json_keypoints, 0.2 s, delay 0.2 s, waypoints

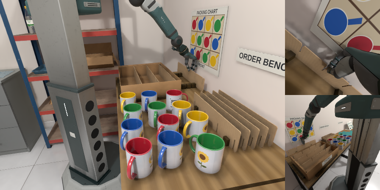R 537 -496 95, 3 2 -100, 64 -77 1, 0, tips 15 40 123, 21 51 125, 2 52 124. Base. Camera -656 -821 442, 78 48 -41, 51 -86 -5
{"arm": {"points": [533.5, -497.6, 214.8, 530.7, -487.9, 94.8, 543.6, -503.2, 95.0], "thumb": [14.7, 40.0, 123.2], "index": [20.7, 51.5, 124.6], "middle": [2.4, 51.8, 124.4]}, "base": [0.0, 0.0, 0.000]}

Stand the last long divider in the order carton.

{"arm": {"points": [533.6, -498.3, 294.8, 530.6, -487.6, 174.9, 543.7, -503.4, 174.9], "thumb": [20.2, 73.1, 105.1], "index": [19.2, 29.6, 112.4], "middle": [5.0, 40.4, 118.0]}, "base": [-0.1, 0.0, -0.001]}
